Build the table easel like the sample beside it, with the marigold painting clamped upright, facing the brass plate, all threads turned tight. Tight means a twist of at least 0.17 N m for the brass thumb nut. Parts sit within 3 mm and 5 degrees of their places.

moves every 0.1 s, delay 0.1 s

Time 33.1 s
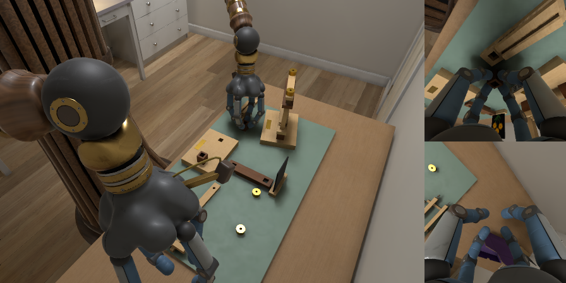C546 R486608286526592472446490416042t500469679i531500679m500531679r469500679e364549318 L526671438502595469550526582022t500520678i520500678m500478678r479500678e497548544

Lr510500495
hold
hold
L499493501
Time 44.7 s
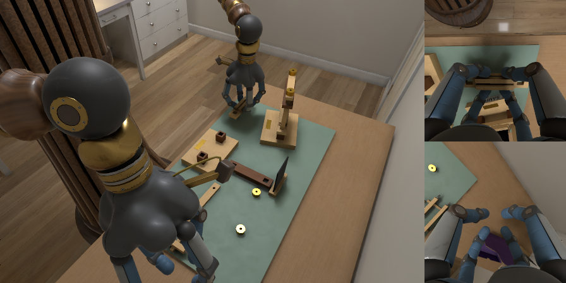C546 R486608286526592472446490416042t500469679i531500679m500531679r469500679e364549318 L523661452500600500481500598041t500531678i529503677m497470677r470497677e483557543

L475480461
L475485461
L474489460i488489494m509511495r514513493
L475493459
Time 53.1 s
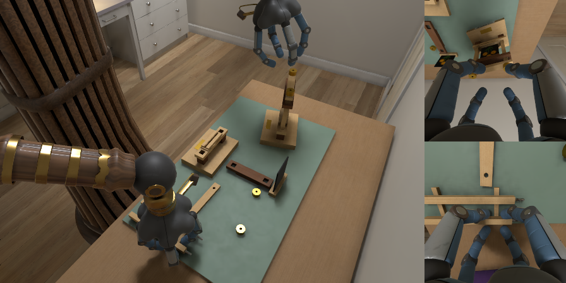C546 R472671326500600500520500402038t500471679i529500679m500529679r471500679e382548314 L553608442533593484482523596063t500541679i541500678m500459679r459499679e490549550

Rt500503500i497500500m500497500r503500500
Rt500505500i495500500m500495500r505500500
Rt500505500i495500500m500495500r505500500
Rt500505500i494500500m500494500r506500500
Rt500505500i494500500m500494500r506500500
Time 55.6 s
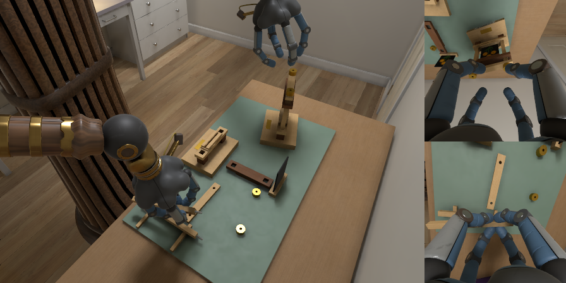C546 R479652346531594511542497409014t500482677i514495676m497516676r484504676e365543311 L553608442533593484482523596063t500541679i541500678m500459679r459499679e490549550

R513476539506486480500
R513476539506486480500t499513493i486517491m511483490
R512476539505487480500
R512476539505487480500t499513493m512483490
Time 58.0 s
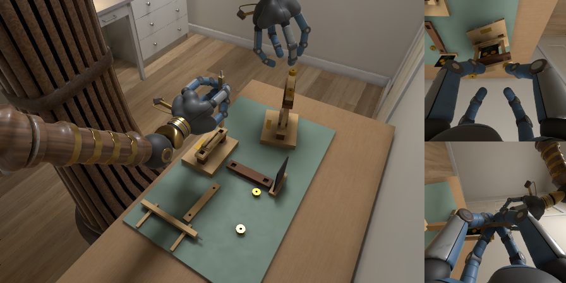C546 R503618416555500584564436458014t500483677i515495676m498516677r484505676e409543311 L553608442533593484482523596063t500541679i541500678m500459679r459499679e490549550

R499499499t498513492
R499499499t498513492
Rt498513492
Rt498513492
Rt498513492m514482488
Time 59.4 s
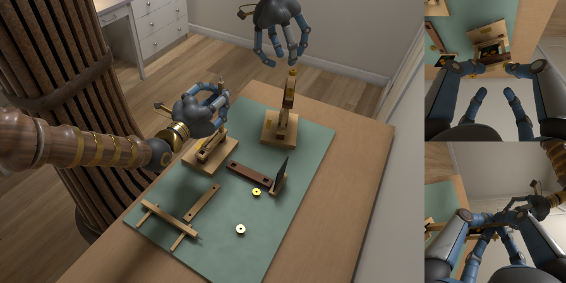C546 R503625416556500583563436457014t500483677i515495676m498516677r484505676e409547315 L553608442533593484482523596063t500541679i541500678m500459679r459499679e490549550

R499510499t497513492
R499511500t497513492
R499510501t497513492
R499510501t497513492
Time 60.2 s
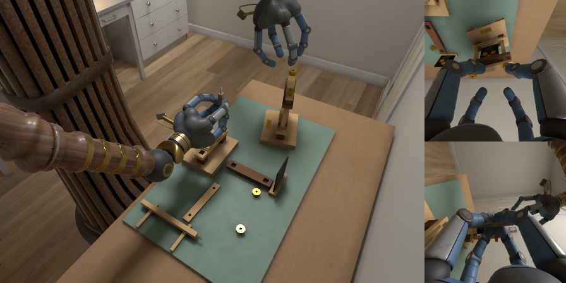C546 R503634416556500583563436457014t500483677i515495676m498516677r484505676e411552322 L553608442533593484482523596063t500541679i541500678m500459679r459499679e490549550

R499510501t497513492
R499509501t497513492
R499506500t497513492
Rt497513492
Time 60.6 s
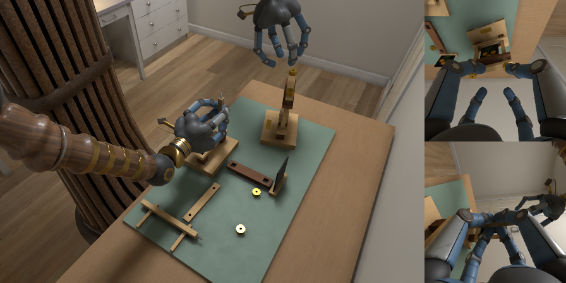C546 R503639416556500583563436457014t500483677i515495676m498516677r484505676e412554325 L553608442533593484482523596063t500541679i541500678m500459679r459499679e490549550

R499500500t497513492
Rt497513492
Rt497513492
Rt497513492
Rt499507496i492505496m504491495r509495495
Rt500499500i499500500m500499500r501500500
Ri501500500m500501500r499500500
Rt500498500i502501500m501501500r498499500
Rt500498499i502501499m501502499r498498499
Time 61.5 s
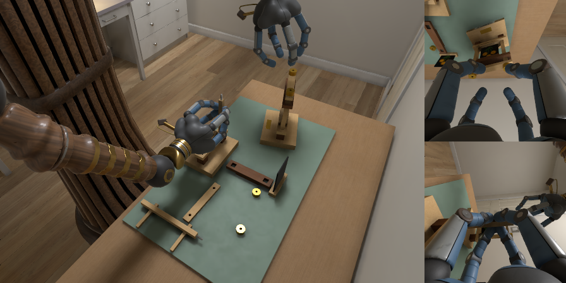C546 R503639416556500583563436457018t500481677i516494676m497518677r483506677e412554325 L553608442533593484482523596063t500541679i541500678m500459679r459499679e490549550

Rt500498500i503501500m501502500r497498500
Rt500491501i511503501m502510500r490496501
Rt500490502i514505503m503510502r488495502
Rt500493502i510504503r491496502
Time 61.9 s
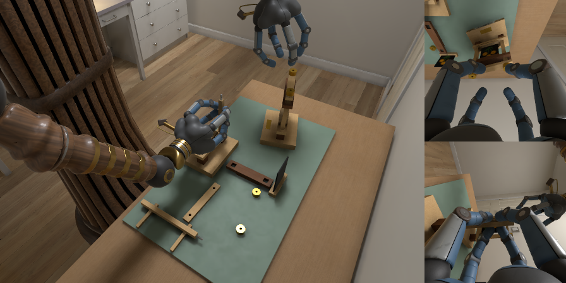C546 R503639416556501583563436457029t500475677i522496676m498523677r476503677e412554325 L553608442533593484482523596063t500541679i541500678m500459679r459499679e490549550

Rt500498501
Ri501501501r499499501
Ri500501500
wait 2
R497500497
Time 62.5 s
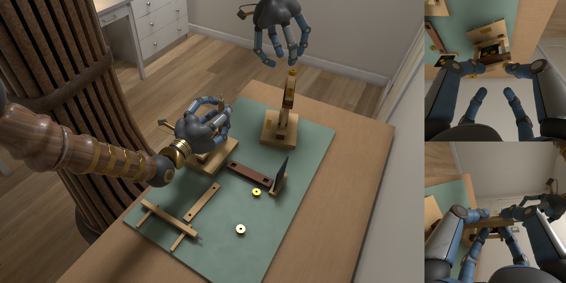C546 R503639416556500583563436457039t500470679i530500679m500529679r470500679e412554325 L553608442533593484482523596063t500541679i541500678m500459679r459499679e490549550

R494500494
R490499488
R487499482498500500500t500498500i502500500m500503500r498500500
R487500476495501502500
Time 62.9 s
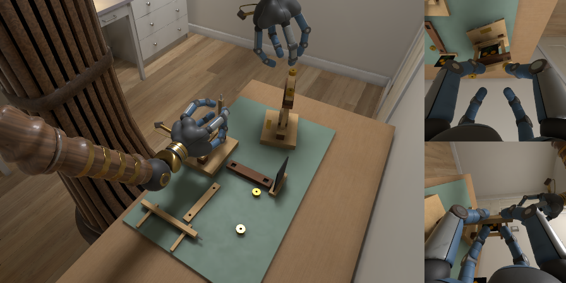C546 R500639411557502582563435458040t500470679i530500679m500530679r470500679e409552322 L553608443533593484482523596063t500541679i541500678m500459679r459499679e490549550

R487500473491501504500m500502500r499500500
R488501469486501506500
R488502465482502508500
R488502463479502509500e479466466
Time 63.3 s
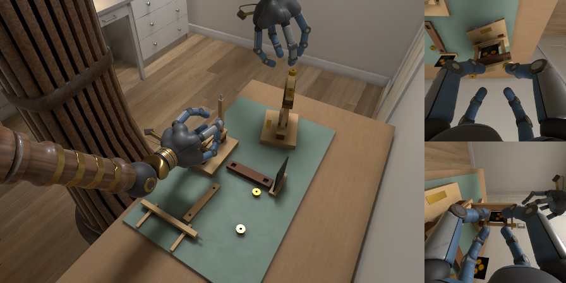C546 R495641397558523578568434469043t500468679i532500679m500531679r468500679e403541307 L553608442533593484482523596063t500541679i541500678m500459679r459499679e490549550

R488502463477502509500e479467470
R489502463476502510500e487467473
R490503465478502510500
R494502475484502507500
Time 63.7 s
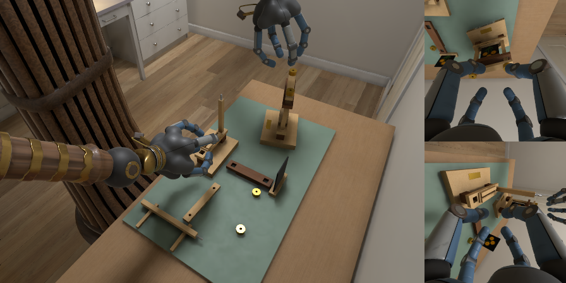C546 R490643380555556562577437489043t500468679i532500679m500531679r469500679e395527295 L553608442533593484482523596063t500541679i541500678m500459679r459499679e490549550

R496501487491501504500
R498500492494501502500
R499500491494501501500
R498500492494501502500
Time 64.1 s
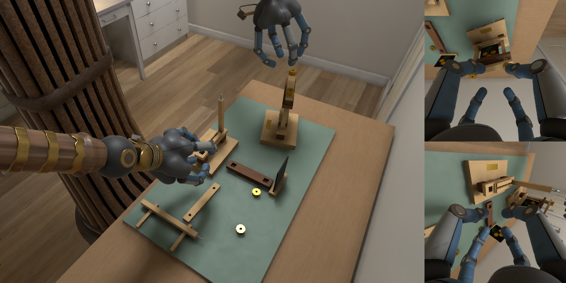C546 R489644374554565554579439496043t500468679i532500679m500531679r469500679e395523293 L553608442533593484482523596063t500541679i541500678m500459679r459499679e490549550

R496501493495501503500
R495501494495500503500e500496498
R496500494495500502500e495499499
R493502488491501504500e489501500
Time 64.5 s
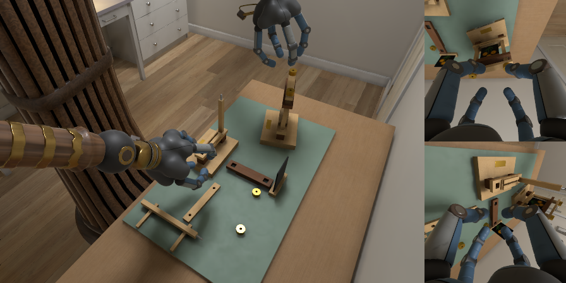C546 R488645371552571548581441499043t500468679i532500679m500531679r469500679e394521292 L553608442533593484482523596063t500541679i541500678m500459679r459499679e490549550

R489504477484502507500e482503501
R487505469479502509500e481504502
R485506466476503510500e485507504
R485507466476503510500e493508505
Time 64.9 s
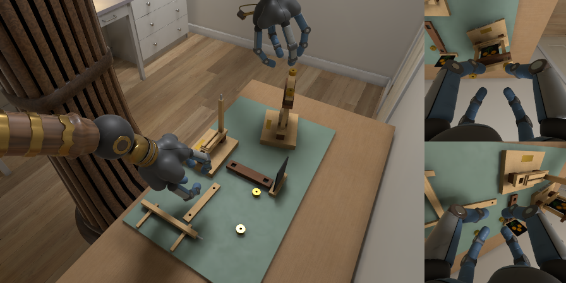C546 R483648357543587524588453512043t500468679i532500679m500531679r469500679e386523292 L553608442533593484482523596063t500541679i541500678m500459679r459499679e490549550

R485508468476503509500e500509506
R485508471478503509500e506510506
R488506476481503508500e509509505
R491504481485502505500e510507504
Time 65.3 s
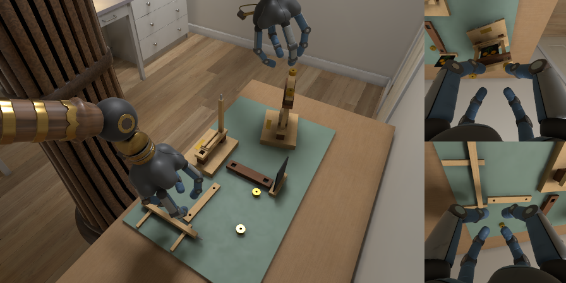C546 R476652343532595494593470521043t500468679i532500679m500531679r469500679e386526295 L553608442533593484482523596063t500541679i541500678m500459679r459499679e490549550

R494503488490502503500
R496502494494501502500
R498500498
hold
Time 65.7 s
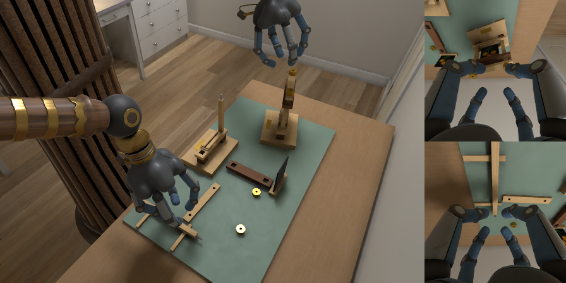C546 R474653339529595484594475522043t500468679i532500679m500531679r469500679e388527295 L553608442533593484482523596063t500541679i541500678m500459679r459499679e490549550

hold
R499502501501500502500
R500506500503500505500
R501512499505500509500
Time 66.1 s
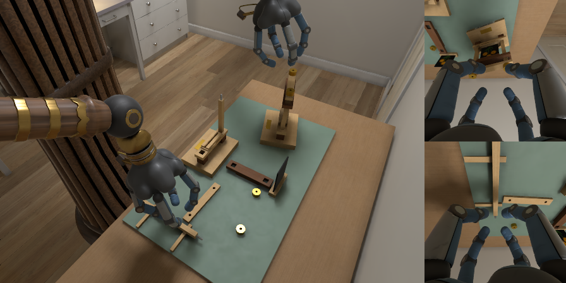C546 R474654339525596486595478522043t500468679i532500679m500531679r469500679e391527295 L553608442533593484482523596063t500541679i541500678m500459679r459499679e490549550

R501517499507500513500
R501520499508500514500e531500503
R503519499508500513500e522508508
R501518500506500510500e517510509
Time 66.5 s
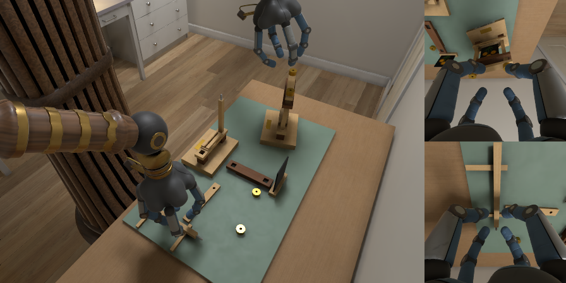C546 R475663339506600497598495520043t500468679i532500679m500531679r469500679e403527297 L553608442533593484482523596063t500541679i541500678m500459679r459499679e490549550

R499515500504500506500e515507508
R499513500
R499511501
R499508501
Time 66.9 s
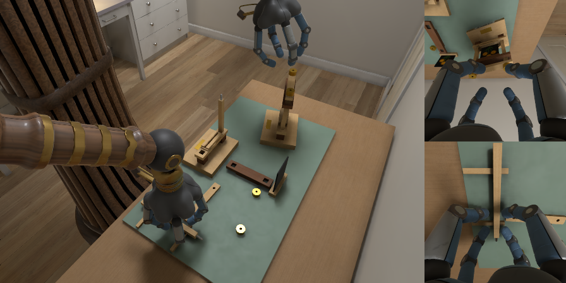C546 R474670339500600500598500520043t500468679i532500679m500531679r469500679e406530300 L553608442533593484482523596063t500541679i541500678m500459679r459499679e490549550

R499504500
R499501500500500500500
hold
hold
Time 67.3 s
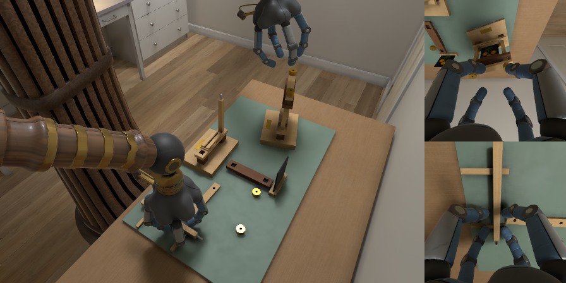C546 R475671339500600500598500520043t500468679i532500679m500531679r469500679e406531300 L553608442533593484482523596063t500541679i541500678m500459679r459499679e490549550

Rt500503500i497500500m500498500r503500500
Rt500505500i495500500m500495500r505500500
Rt500505500i495500500r505500500
Rt500505500i495500500m500495500r505500500
Rt500505500i495500500m500495500r505500500
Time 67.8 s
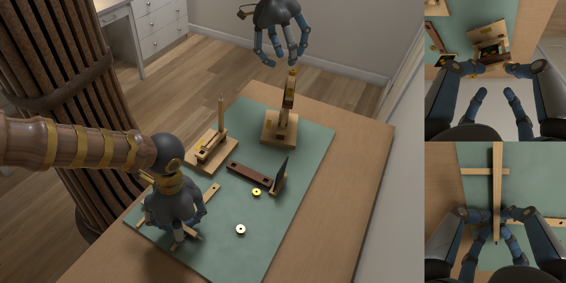C546 R474671339500600500598500520033t500474679i527500679m500527679r474500679e406531300 L553608442533593484482523596063t500541679i541500678m500459679r459499679e490549550

Rt500505500i494500500m500495500r505500500
Rt500505500i494500500m500495500r506500500
Rt500505500i494500500m500495500r506500500
Rt500501500i498500499m500499500r502500499
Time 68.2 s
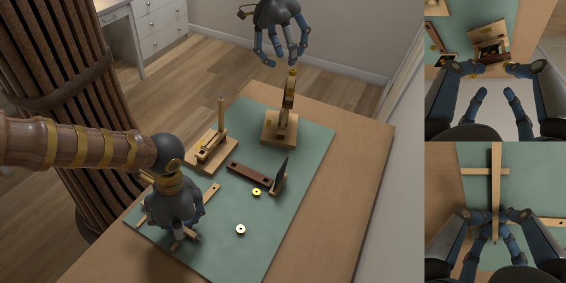C546 R475670338500600500598500520023t500479680i522501680m500522680r479500680e406531300 L553608442533593484482523596063t500541679i541500678m500459679r459499679e490549550

Rt500506496i490499494m500491495r510500494
Rt500512492i481499488m499482489r518501489
Rt500516491i476498486m499477486r522501487
Rt500514492m497480488r519503489
Ri483491490m494484491r515507491
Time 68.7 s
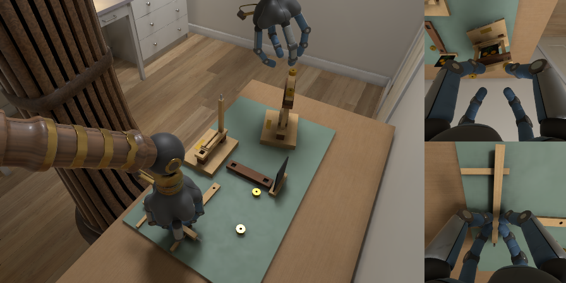C546 R475671339500600500598500520013t500483677i516506676m504516676r486495675e406531300 L553608442533593484482523596063t500541679i541500678m500459679r459499679e490549550

Ri483489490r514510492
Ri483488490r514511492
hold
Ri483486490m493484491r514512492
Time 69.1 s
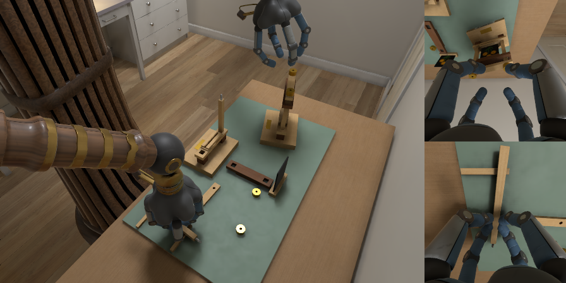C546 R474671339500600500598500520013t500483677i516506676m503516676r486495676e406531300 L553608442533593484482523596063t500541679i541500678m500459679r459499679e490549550

R499494501
R499487501i483484490m492484491r514514492
R500481504500498497500
R500479508501494492500i482483488m491484490r513515491
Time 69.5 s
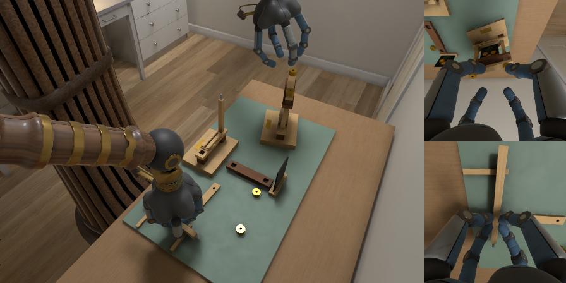C546 R475666339502600500598498522014t500483677i516505677m504516676r486495676e404528298 L553608442533593484482523596063t500541679i541500678m500459679r459499679e490549550

R500479513502490487500
R501481517502488483500m490484490r513516491
R501482520502486482500
R501482520503485481500
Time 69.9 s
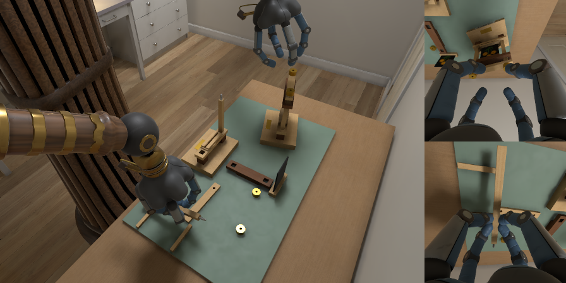C546 R476657346524597506589476538014t500483677i516505677m503516676r485496675e391526295 L553608442533593484482523596063t500541679i541500678m500459679r459499679e490549550

R501482520503486480500
R501482520503486481500
R501482520503485481500t501513493i482483489m489484490
R501483519503486481500t501513493m488484490
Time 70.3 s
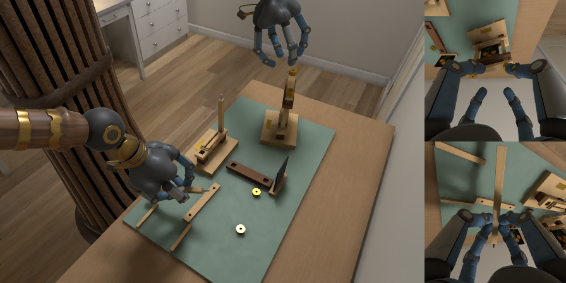C546 R478649355548586518568450554014t500483677i516505677m503516676r485496675e375526295 L553608442533593484482523596063t500541679i541500678m500459679r459499679e490549550

R501485517503487483500t501513492e466509512
R500487516503489485500t501513492e465513517
R501488513502491487500t501513492m487484490e470514519
R501491509501493490500t501513492e480510514
